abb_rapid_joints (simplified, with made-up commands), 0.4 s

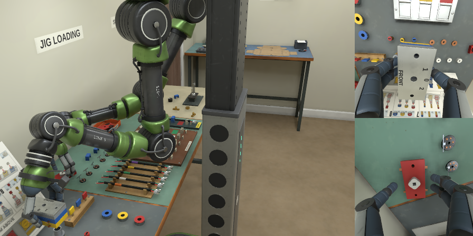R joints -49 26 62 -37 -72 -110, 503 169 32, 0 0 -100, -97 25 0, 68, tips 0 -43 145, 12 42 147, -12 42 147. L joints 54 -8 131 -23 -88 -150, 256 531 177, 0 1 -100, 0 100 1, 42, tips 0 30 145, 12 -30 146, -12 -30 146. Torso joints 704. Base. Camera -282 1040 743, 29 -86 -41, -95 -31 -2
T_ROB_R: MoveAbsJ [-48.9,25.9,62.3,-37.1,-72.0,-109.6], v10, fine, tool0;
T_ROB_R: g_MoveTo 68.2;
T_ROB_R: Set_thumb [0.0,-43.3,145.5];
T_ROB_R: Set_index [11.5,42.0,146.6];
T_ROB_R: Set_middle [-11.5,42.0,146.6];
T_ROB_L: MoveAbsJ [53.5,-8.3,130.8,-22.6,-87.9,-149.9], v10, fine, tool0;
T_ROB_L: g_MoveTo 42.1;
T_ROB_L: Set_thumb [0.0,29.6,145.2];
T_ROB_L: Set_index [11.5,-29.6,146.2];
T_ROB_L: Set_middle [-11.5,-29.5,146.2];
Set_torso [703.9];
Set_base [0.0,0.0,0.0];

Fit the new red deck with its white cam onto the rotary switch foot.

T_ROB_R: MoveAbsJ [-49.1,26.0,59.6,-38.0,-69.9,-107.6], v40, fine, tool0;
T_ROB_R: g_MoveTo 52.7;
T_ROB_R: Set_thumb [0.0,-34.7,145.5];
T_ROB_R: Set_index [11.5,33.6,146.6];
T_ROB_R: Set_middle [-11.5,33.6,146.6];
T_ROB_L: MoveAbsJ [53.5,-8.2,130.9,-22.6,-88.1,-149.9], v10, fine, tool0;
T_ROB_L: g_MoveTo 27.6;
T_ROB_L: Set_thumb [0.0,8.4,138.9];
T_ROB_L: Set_index [11.5,-12.2,141.4];
T_ROB_L: Set_middle [-11.5,-11.7,141.2];
Set_base [-0.1,-0.2,0.0];
